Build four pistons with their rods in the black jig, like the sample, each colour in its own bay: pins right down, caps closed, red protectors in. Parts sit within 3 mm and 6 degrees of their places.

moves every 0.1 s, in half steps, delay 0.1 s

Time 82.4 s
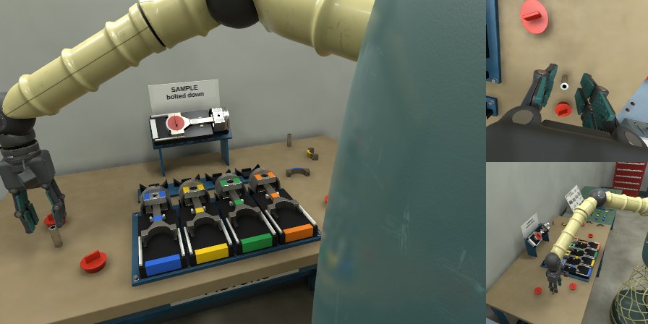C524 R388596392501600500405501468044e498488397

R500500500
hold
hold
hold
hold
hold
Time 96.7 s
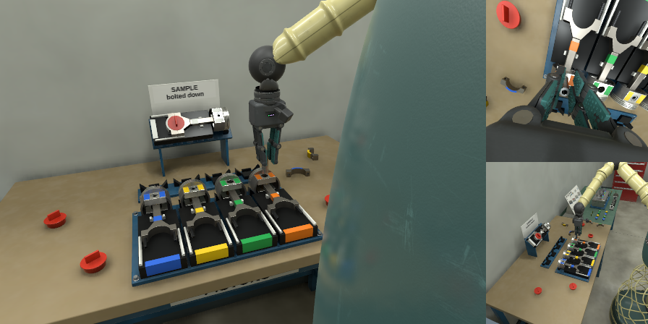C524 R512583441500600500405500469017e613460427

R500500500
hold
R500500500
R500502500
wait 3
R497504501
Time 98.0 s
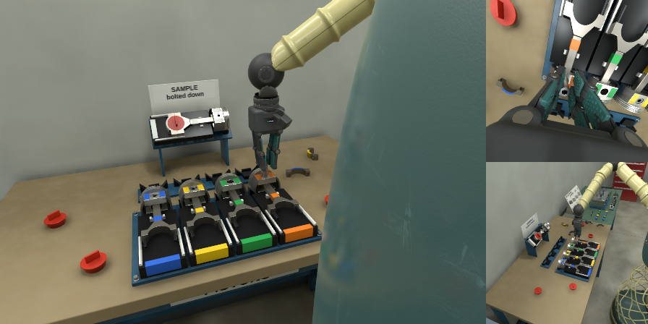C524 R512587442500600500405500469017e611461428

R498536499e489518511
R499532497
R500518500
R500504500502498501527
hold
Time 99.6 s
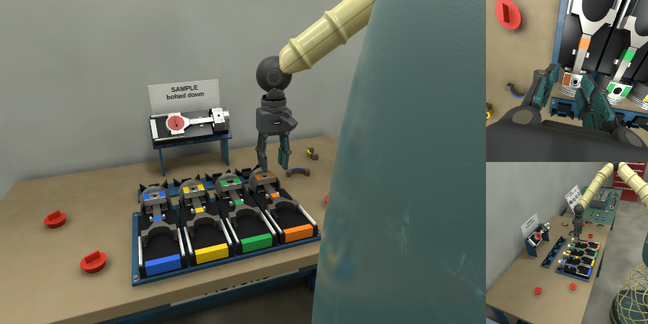C524 R521588448500600500401500483044e622463427

R579502550500556500500
R578504548498558499500
R576504547500560500500
R573506548501562498500e541502485
R571504547501564498500e539504486
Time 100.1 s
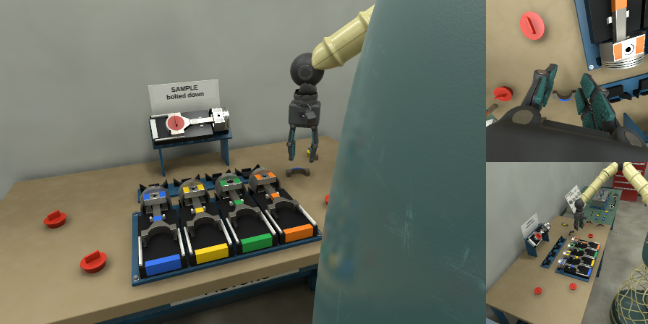C524 R543589462499600500407499538044e637465423

R571504547501564498500e537502485
R572504545501564498500e532500485
R572504545498564499500
R571504547500564500500
R573504548501564498500
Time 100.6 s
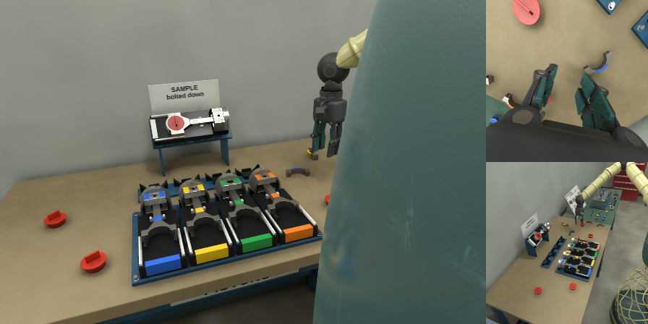C524 R561591474499600499442500581044e645466420

R574504546501562498500e524504489
R575504549501558498500e525510491
R580506551500554500500
R580508551500550500500
R570510545501542498500e514512497
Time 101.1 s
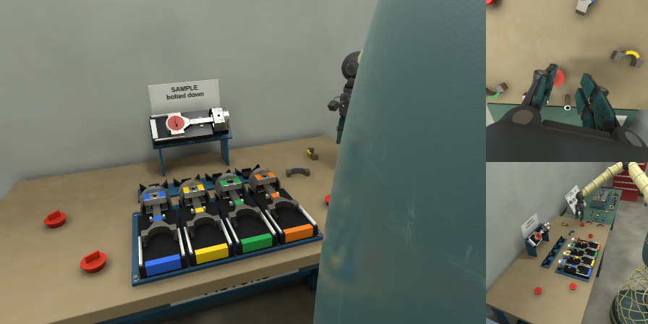C524 R584593490499600500501500600044e654468416

R556510537501530498500
R536512524501516498500
R515512511501506498500
R504506502
hold
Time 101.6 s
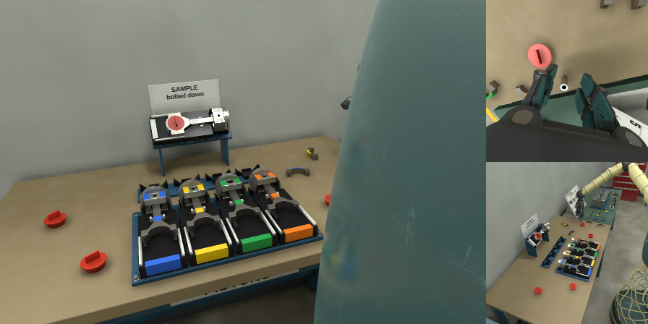C524 R595596497500600500521500598044e655470417

R499498497
hold
R498500499
hold
hold
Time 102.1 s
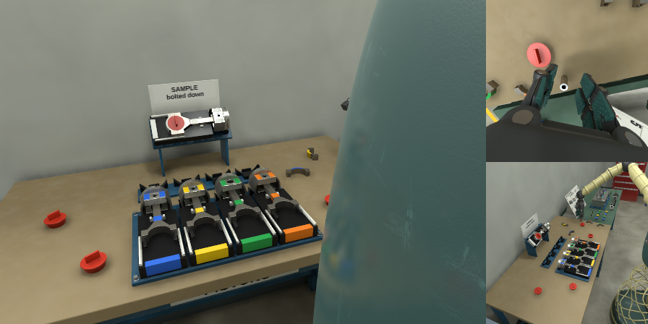C524 R596596497500600500520500598044e655470417

hold
hold
R496498498
hold
R499498497
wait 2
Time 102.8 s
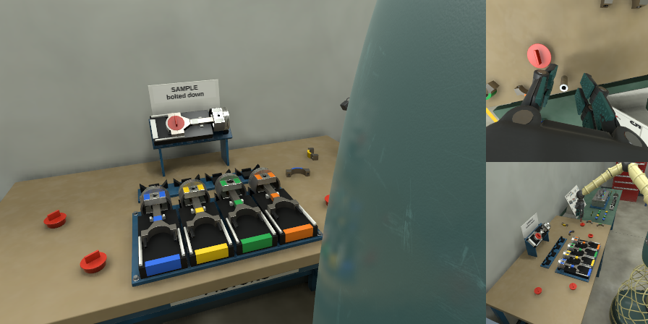C524 R595596497500600500520500598044e655470417

R507520499
R514538497
R512538498
R504522500
R499510497
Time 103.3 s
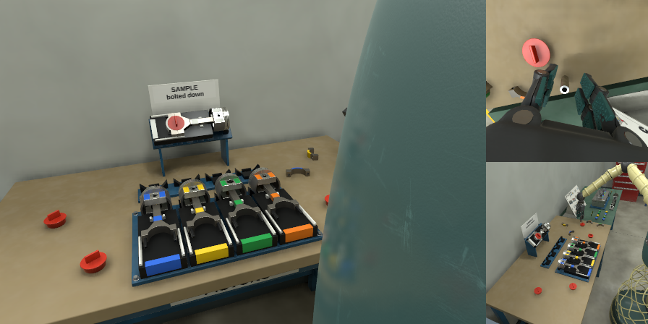C524 R598603497500600500520500598044e654473419

hold
hold
R498496499500500500465
Re509508499
hold
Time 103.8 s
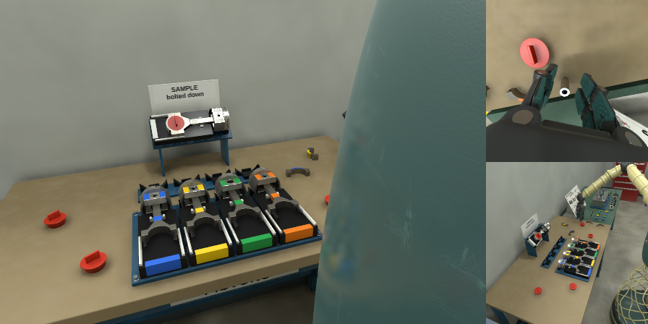C524 R597603497500600500520500598036e655474419

hold
hold
hold
hold
hold
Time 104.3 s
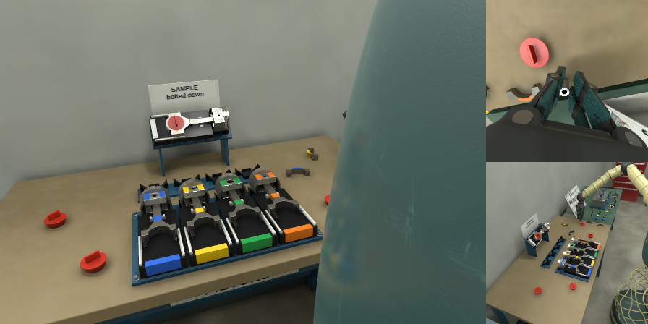C524 R597603497500600500520500598016e655474419

hold
hold
R488482493500494500500
R472464484500486500500
R451458471500470500500
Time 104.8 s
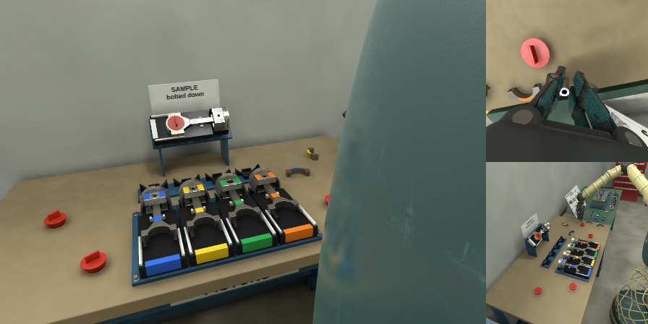C524 R596601496500600500517500599016e655472418

R434462461500454500500
R428468459501444498500e492488499
R432472461500438500500
R438474463500436500500
R441476464500436500500
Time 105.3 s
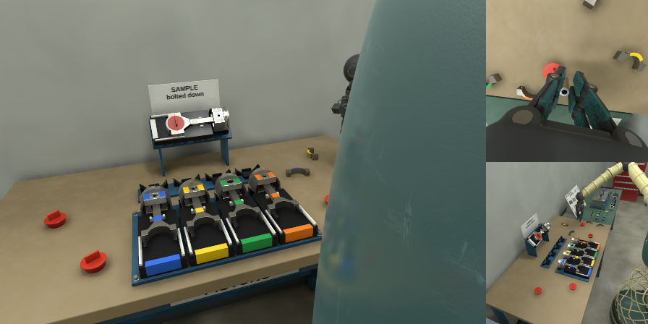C524 R580593487500600500474500597017e653469417

R440478466500434500500e491502505
R439478465499432502500e493506506
R439478464499432502500e488502508
R441478464500432500500e484498508
R439480464500434500500e481500509
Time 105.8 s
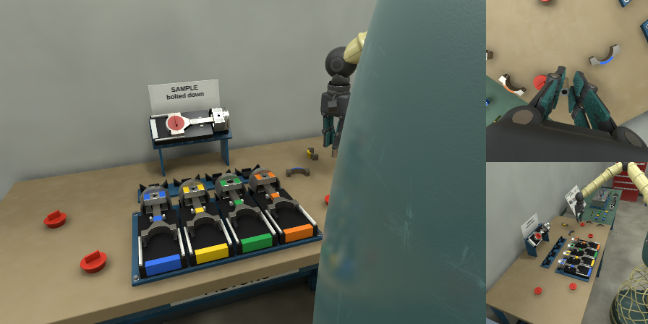C524 R562586476500600500418500557017e649467419

R437480465500434500500e478498510
R437480465500436500500e473496513
R436482462500438500500e469494513
R432484461500440500500e464494513
R426482458500444500500e460492513
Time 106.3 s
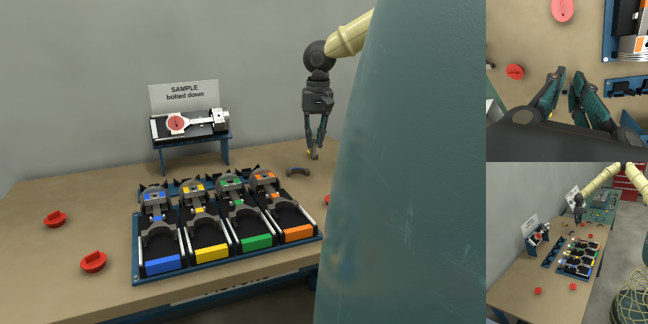C524 R545581466501600500400501498017e640466422

R420482453499458502500
R412482450499472502500
R408486446500486500500
R406488445e419478512
R404490444e420482510
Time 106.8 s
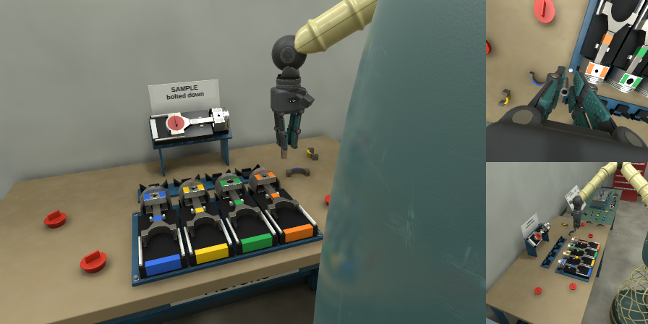C524 R522577452501600500405501468016e620459425

R406494445e414482507
R404498444e409482505
R403504446e410488503
R414514451
R432524461
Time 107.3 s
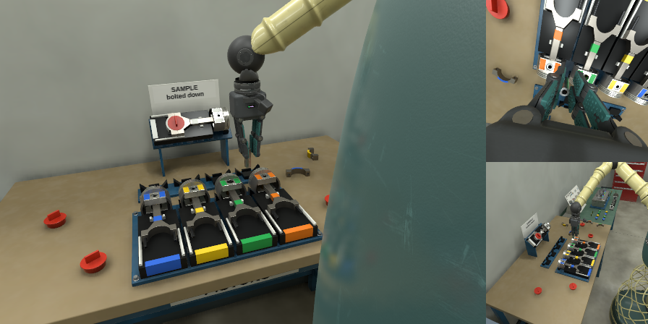C524 R498577439501600500405501468016e600456426

R461524479
R486520492
R500510500
R502504501
R500500500
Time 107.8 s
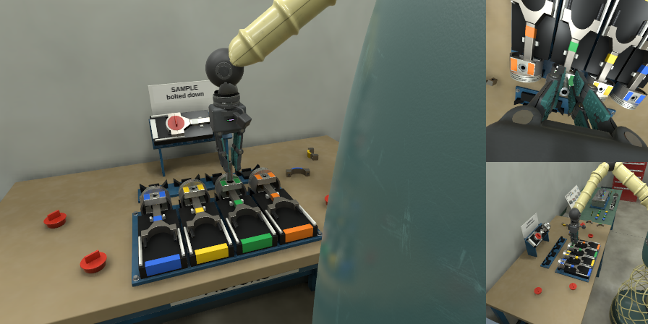C524 R488583433500600500405500469016e588457427

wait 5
R500500500
hold
hold
hold
R501504503
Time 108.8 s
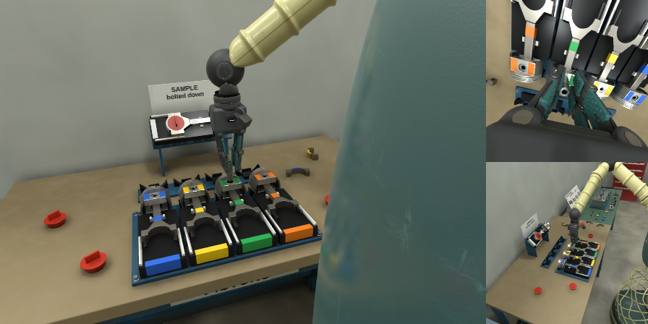C524 R488583433500600500405500469016e588457427

R501510503
R501516503
R500520500
R500528500
R500536500e491520511
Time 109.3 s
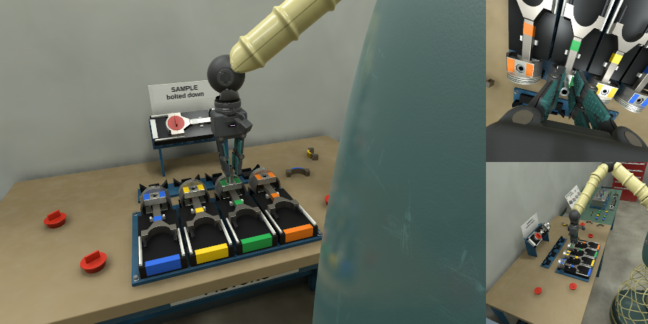C524 R489587434500600500405500469017e587458428

R500538500
R500534500
R501520498
R501506498500500500527
hold
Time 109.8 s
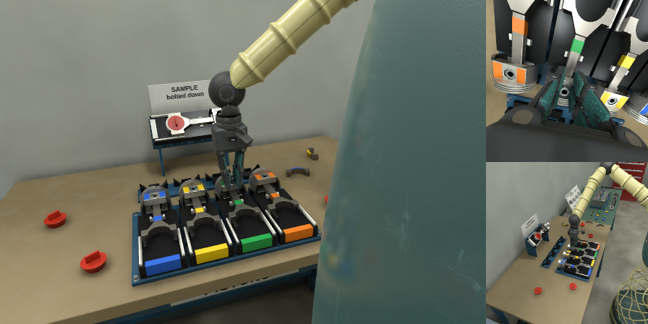C524 R489595434500600500405500469017e584463430

hold
hold
hold
hold
R500480500
R508464508
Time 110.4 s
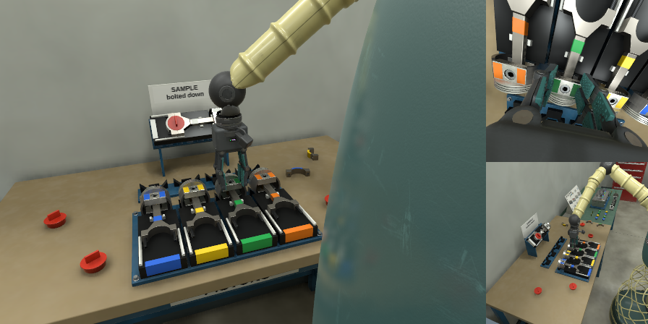C524 R489595434500600500405500469044e584462430

R533464531500504500500
R560478558500506500540e572504504
R578488578500510500540e586514506
R585496586500512500538e585516503
R586502584500514500500e577518502
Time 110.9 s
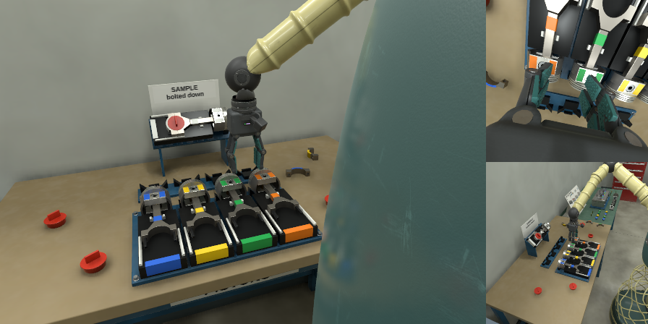C524 R500588446500600500404500473072e599462430

R582510582500514500500e568522503
R582522582501516498500e559528503
R582532582501516498500e552532505
R581538582501514498500e545534506
R577544576503512499500e538536507
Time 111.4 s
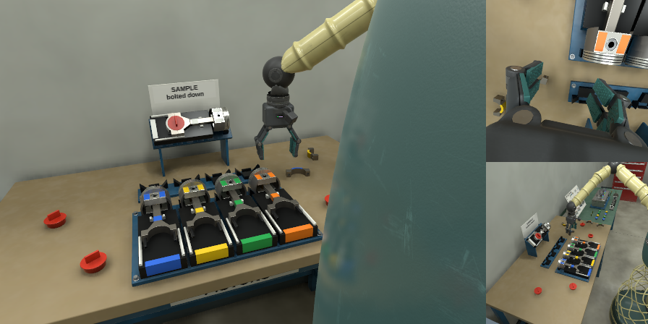C524 R523592469500600499401500487088e618469431

R564542564503510499500
R551536550
R530528528500502500500
R511520511
R501508503
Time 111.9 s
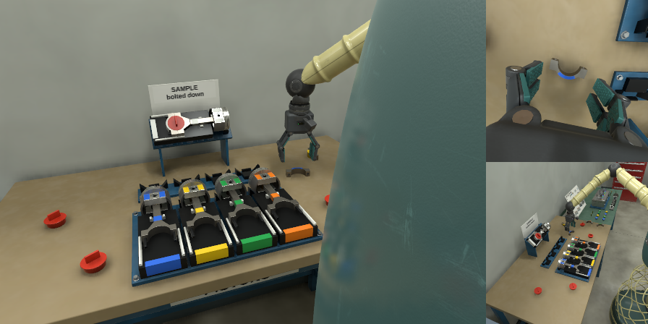C524 R540604485500600499400500494088e625478433

R498502499
hold
hold
hold
R497522497500502500500
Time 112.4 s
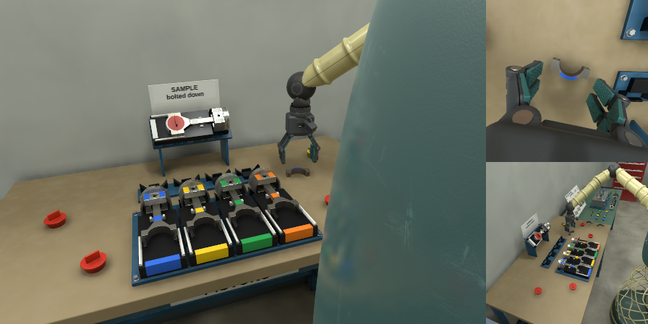C524 R540605486500600500400500494088e625478433

R495544496
R496542498e487518510
R498526499e495514507
Re498508504
R499500497
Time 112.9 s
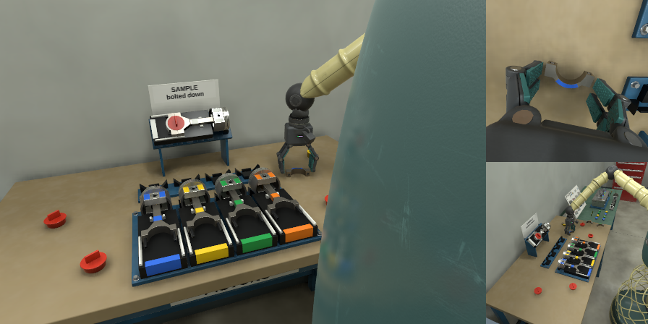C524 R539613485500600499400500495088e622482436

hold
R498500499503500499479
hold
R499498497500500500500
hold
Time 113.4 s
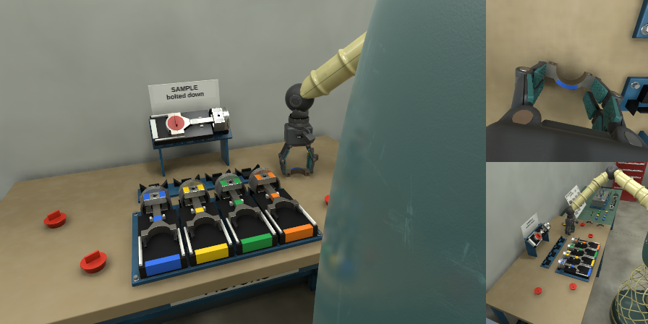C524 R539613485500600500400500495075e621482435

hold
R500498500
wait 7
R496498498e511510500
Re525528502
R501498498e533538503
